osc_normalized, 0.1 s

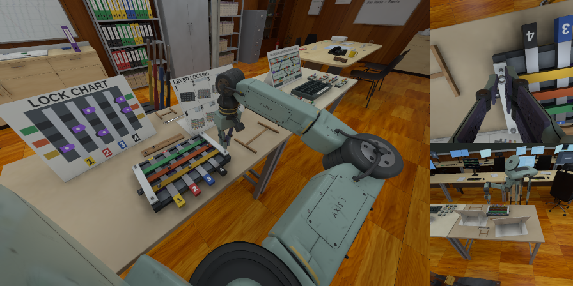R 641 189 108, 0 0 -100, -82 57 0, 11. Base. Camera 230 37 514, 65 32 -68, 44 -90 0

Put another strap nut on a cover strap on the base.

[0.002, 0.001, -0.035, 0.000, 0.000, 0.000, 1.00, 0.000, 0.000, 0.000]
